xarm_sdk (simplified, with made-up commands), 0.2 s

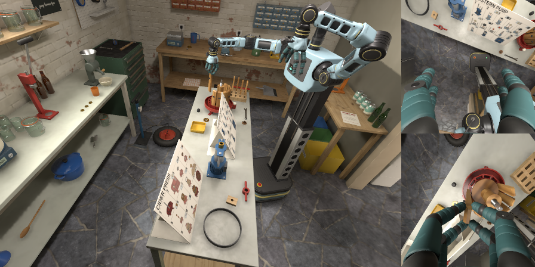R 595 -328 350, -1 0 -100, -95 -31 0, 7, tips 18 -10 131, 19 13 131, -19 8 130, -19 -8 130. L 368 259 645, 0 0 -100, 0 -100 0, 112, tips 19 66 131, 19 -66 131, -19 -66 131, -19 66 131. Base. Camera 1007 1108 1022, -18 -73 -66, -98 20 6
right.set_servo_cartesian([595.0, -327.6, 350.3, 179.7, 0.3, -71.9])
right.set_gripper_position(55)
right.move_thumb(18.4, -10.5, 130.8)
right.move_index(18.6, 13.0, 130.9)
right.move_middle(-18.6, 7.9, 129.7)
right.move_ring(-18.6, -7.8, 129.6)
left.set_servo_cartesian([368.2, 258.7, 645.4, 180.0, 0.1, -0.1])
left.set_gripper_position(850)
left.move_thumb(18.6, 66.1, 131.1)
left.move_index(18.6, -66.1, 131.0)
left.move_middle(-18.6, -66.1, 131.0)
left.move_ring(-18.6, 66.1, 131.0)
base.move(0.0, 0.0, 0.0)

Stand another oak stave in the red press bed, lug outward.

right.set_servo_cartesian([588.6, -325.1, 292.0, 179.9, 0.4, -72.0])
right.set_gripper_position(0)
right.move_thumb(18.4, -2.0, 126.8)
right.move_index(19.6, -2.5, 123.9)
right.move_middle(-17.6, 4.4, 128.2)
right.move_ring(-17.6, -4.3, 128.6)
left.set_servo_cartesian([368.3, 258.3, 645.4, 180.0, 0.0, -0.1])
left.move_ring(-18.6, 66.2, 131.0)
base.move(-0.1, -0.1, 0.0)
